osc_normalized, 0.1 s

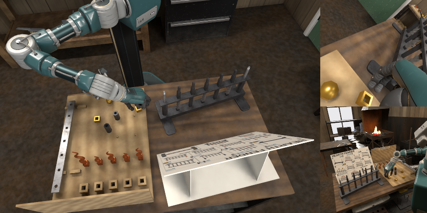R 371 -307 48, 7 -3 -100, 40 92 0, 36, tips 15 21 124, 24 72 125, 6 73 126, -10 40 66, -21 39 59. Base. Camera 799 -569 823, -39 36 -85, 72 70 -4

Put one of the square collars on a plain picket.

[0.000, 0.000, -0.028, 0.002, 0.007, 0.006, 0.25, 0.000, 0.000, 0.000, 0.000, 0.000, 0.000, 0.000, 0.000, 0.000, 0.000, 0.000, 0.000, 0.000, 0.000, 0.000, 0.000, 0.000, 0.000]
